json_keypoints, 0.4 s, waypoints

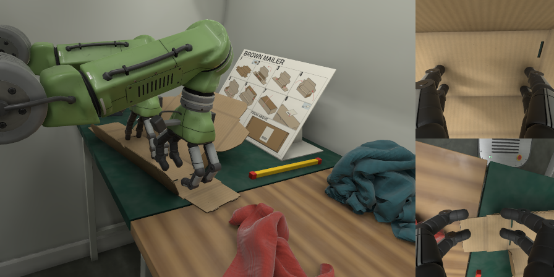R 415 -228 69, -8 9 -99, -3 100 9, 46, tips 18 -31 130, 18 31 131, -18 31 131, -18 -31 130. L 507 51 15, 1 0 -100, 2 100 0, 126, tips 19 74 147, 18 -73 147, -18 -73 147, -18 73 147. Base. Camera 77 -632 371, 65 66 -38, 73 -67 9
{"right": {"points": [424.6, -238.5, 188.4, 415.5, -260.5, 66.2, 413.8, -195.1, 72.3], "thumb": [18.1, -30.8, 130.3], "index": [18.4, 30.9, 130.5], "middle": [-18.4, 31.4, 131.0], "ring": [-18.4, -30.8, 130.3]}, "left": {"points": [505.8, 50.5, 134.9, 508.2, 123.6, 15.0, 505.1, -22.5, 14.9], "thumb": [18.5, 73.5, 147.1], "index": [18.4, -73.5, 146.8], "middle": [-18.4, -73.2, 147.0], "ring": [-18.4, 73.5, 147.1]}, "base": [0.0, 0.0, 0.000]}

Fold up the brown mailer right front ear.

{"right": {"points": [397.7, -257.0, 138.0, 384.4, -279.4, 16.3, 382.7, -214.2, 22.2], "thumb": [18.1, -30.4, 130.1], "index": [18.4, 31.0, 130.4], "middle": [-18.4, 31.2, 131.0], "ring": [-18.4, -30.9, 130.2]}, "left": {"points": [502.6, 51.6, 120.6, 504.1, 119.8, 0.6, 500.3, -16.5, 0.7], "thumb": [17.6, 64.5, 150.1], "index": [18.4, -60.6, 151.2], "middle": [-18.4, -68.2, 148.9], "ring": [-18.4, 70.6, 148.1]}, "base": [-0.2, -0.1, 0.000]}
